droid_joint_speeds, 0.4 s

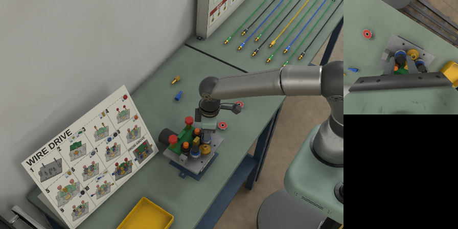R joints -80 30 -58 110 30 57 156, 422 263 144, 0 0 -100, -53 85 0, 32. Torso joints 484. Base. Camera 43 991 1249, 37 -51 -78, -82 -58 -1

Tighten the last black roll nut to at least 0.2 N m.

[0.33, -0.20, 0.48, -0.01, -0.33, -0.10, -1.60, 0.71, 0.000, 0.000, 0.000, 0.000]
